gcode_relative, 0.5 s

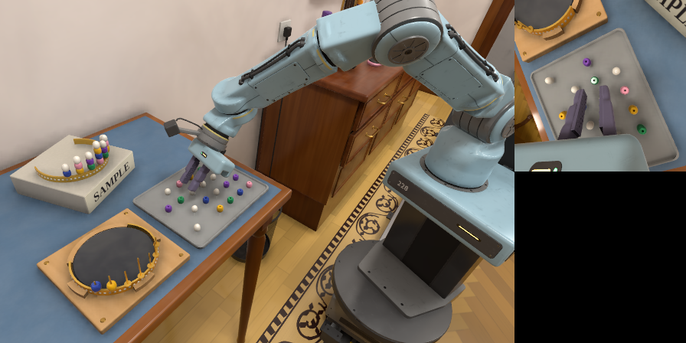R 693 -252 832, 61 9 -79, 14 -99 0, 20. Camera 905 257 1289, -49 -62 -61, -83 55 10

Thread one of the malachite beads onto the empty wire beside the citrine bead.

G91 G1 X18.2 Y3.5 Z-24.5
